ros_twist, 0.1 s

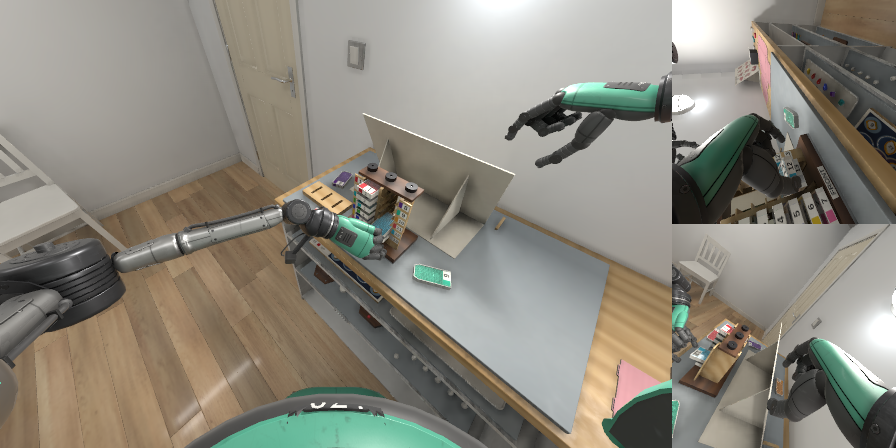R 473 -344 342, 28 22 -94, 72 60 35, 35, tips 15 12 124, 15 81 125, 7 44 74, -10 40 66, -21 39 60. L 448 -89 91, 55 -54 -64, 70 72 0, 38, tips 15 -10 125, 15 -83 126, 6 -43 74, -10 -40 66, -21 -39 60. Base. Head 0 45. Camera 99 1 544, 68 0 -74, 0 -100 0

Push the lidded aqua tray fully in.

right_twist: {linear: {x: 0.000, y: 0.000, z: 0.000}, angular: {x: 0.00, y: 0.00, z: 0.00}}
right_gripper: {position: 0.035}
right_thumb: {thumb_x: 0.000, thumb_y: 0.000, thumb_z: 0.000}
right_index: {index_x: 0.000, index_y: 0.000, index_z: 0.000}
right_middle: {middle_x: 0.000, middle_y: 0.000, middle_z: 0.000}
right_ring: {ring_x: 0.000, ring_y: 0.000, ring_z: 0.000}
right_little: {little_x: 0.000, little_y: 0.000, little_z: 0.000}
left_twist: {linear: {x: 0.025, y: -0.056, z: 0.002}, angular: {x: -0.05, y: -0.08, z: -0.07}}
left_gripper: {position: 0.039}
left_thumb: {thumb_x: 0.000, thumb_y: 0.000, thumb_z: 0.000}
left_index: {index_x: 0.000, index_y: 0.000, index_z: 0.000}
left_middle: {middle_x: 0.000, middle_y: 0.000, middle_z: 0.000}
left_ring: {ring_x: 0.000, ring_y: 0.000, ring_z: 0.000}
left_little: {little_x: 0.000, little_y: 0.000, little_z: 0.000}
cmd_vel: {linear: {x: 0.000, y: 0.000}, angular: {z: 0.00}}
head: {pan: 0.00, tilt: 0.00}
